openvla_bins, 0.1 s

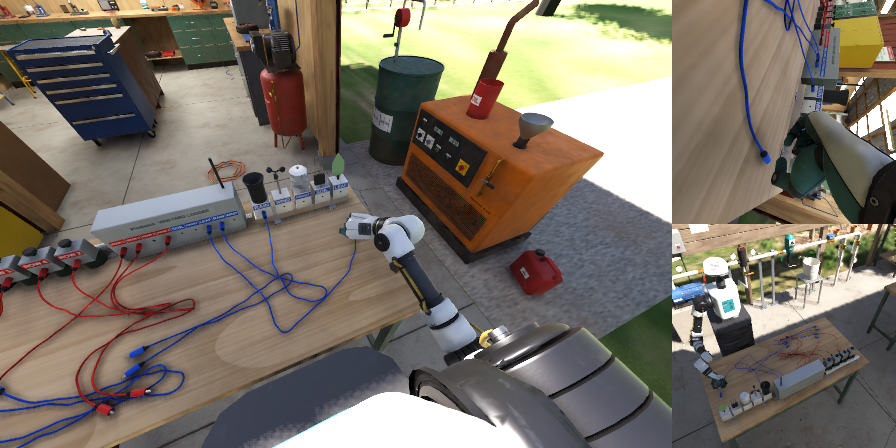R 64 14 775, -4 -12 99, -100 4 -4, 9, tips 18 30 107, 18 64 108, 7 43 74, -10 40 66, -21 39 60. Base. Head -22 48. Camera 635, 0 -66 -75

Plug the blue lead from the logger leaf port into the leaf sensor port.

128 128 131 128 127 127 24 128 128 128 128 128 128 128 128 128 128 128 128 128 128 128 128 128 128 128 128
